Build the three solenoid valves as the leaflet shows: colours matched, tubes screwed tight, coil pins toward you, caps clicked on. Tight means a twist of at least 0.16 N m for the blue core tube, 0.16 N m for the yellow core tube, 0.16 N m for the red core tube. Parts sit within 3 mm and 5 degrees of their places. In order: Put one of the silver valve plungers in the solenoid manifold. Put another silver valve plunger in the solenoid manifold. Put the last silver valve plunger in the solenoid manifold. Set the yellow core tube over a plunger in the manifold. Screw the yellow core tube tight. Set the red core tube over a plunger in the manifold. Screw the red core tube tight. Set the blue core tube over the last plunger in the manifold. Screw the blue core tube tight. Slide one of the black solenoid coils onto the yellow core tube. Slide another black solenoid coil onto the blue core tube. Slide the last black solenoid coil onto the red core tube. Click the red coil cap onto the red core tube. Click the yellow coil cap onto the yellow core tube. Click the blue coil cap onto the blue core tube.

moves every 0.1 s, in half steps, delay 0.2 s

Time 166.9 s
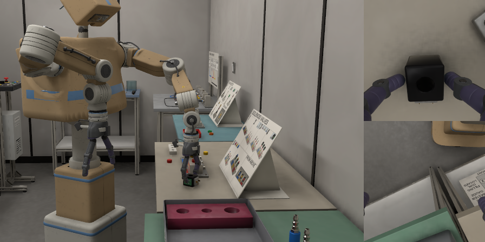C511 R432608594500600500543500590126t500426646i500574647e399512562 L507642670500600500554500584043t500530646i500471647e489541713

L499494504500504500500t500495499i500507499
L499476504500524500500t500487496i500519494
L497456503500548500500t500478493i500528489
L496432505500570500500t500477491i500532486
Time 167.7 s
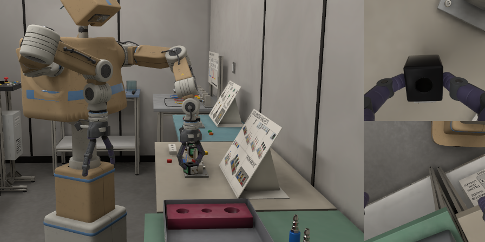C511 R432608594500600500543500590126t500426646i500574647e399512562 L507625672501600500594499534035t500526645i500474647e493525716

L510432577502596501500
L512436593502596501500e527444587
L513440601502596501500e522450593
L513458601502596501500e519470596
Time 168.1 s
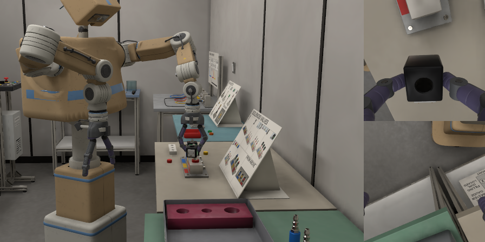C511 R432609594500600500543500590126t500426646i500574647e399512562 L509612685501600500594499467035t500526646i500474647e498511731

L514478597502596501500e516490591
L512494584502596501500e512504577
L509506563500592500500e508514555
L503518540500580500500
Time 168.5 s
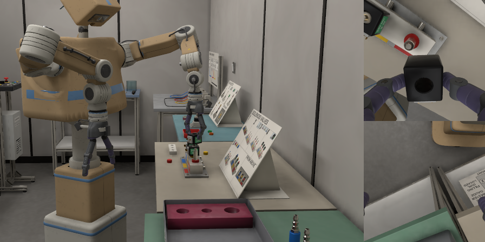C511 R432608594500600500543500590126t500426646i500574647e399512562 L512606704500600499551499414035t500526646i500474647e502507750

L500526521503562500500
L498518509503536500500
hold
hold
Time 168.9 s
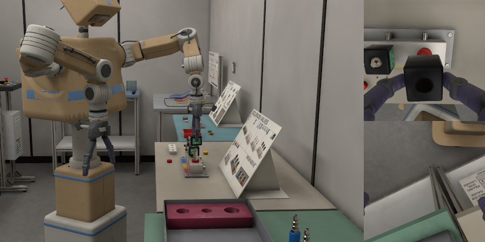C511 R432608594500600500543500590126t500426646i500574647e399512562 L512611710500600500508500400035t500526646i500474647e502510754

hold
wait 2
L498496499
hold
hold
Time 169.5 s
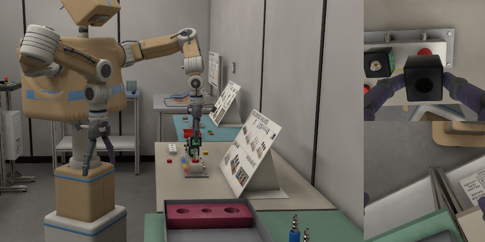C511 R432608594500600500543500590126t500426646i500574647e399512562 L512611710500600500508500400035t500526646i500474647e502510754

hold
L499504502499502502500
L499514502499502504500
L497526503500500503500e507530495
L497534503e507538492
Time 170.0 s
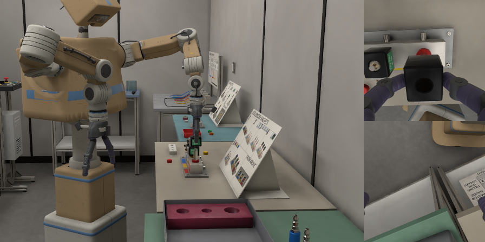C511 R432608594500600500543500590126t500426646i500574647e399512562 L512612710499600500507500400035t500526646i500474647e503511753

L499540502e507542495
L499544502e503540487
L499540502
L499534502
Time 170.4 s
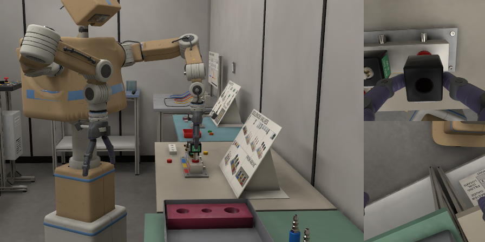C511 R432608594500600500543500590126t500426646i500574647e399512562 L513620710498600500507501400035t500526645i500474647e504519752

L496520502
hold
hold
L499500502t500483495i500526491
